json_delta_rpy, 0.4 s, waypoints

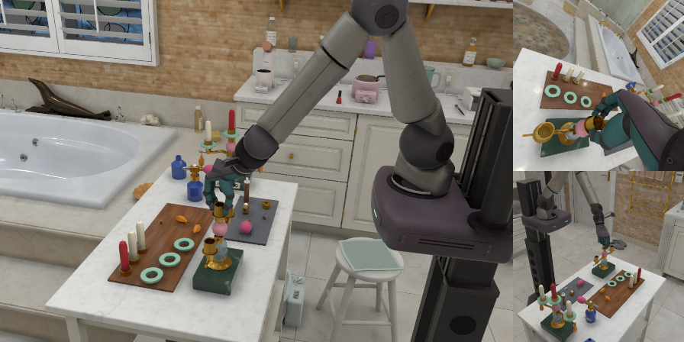R 525 44 1033, 0 0 -100, 83 -55 0, 22, tips 14 26 124, 24 63 125, 6 63 125, -10 43 56, -22 42 51. Base. Camera 311 981 1602, 12 -89 -44, -99 -15 4

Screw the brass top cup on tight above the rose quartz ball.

{"arm": {"position": {"x": -0.2, "y": 1.5, "z": 0.1}, "rotation": {"roll": 0.1, "pitch": -0.2, "yaw": -54.5}, "grip": 0.07, "thumb": {"thumb_x": 2.6, "thumb_y": 12.7, "thumb_z": -3.0}, "index": {"index_x": -1.0, "index_y": -5.6, "index_z": -0.9}, "middle": {"middle_x": -0.1, "middle_y": -4.8, "middle_z": -1.8}, "ring": {"ring_x": -0.1, "ring_y": 0.1, "ring_z": -0.3}, "little": {"little_x": 0.3, "little_y": 0.1, "little_z": 0.1}}}
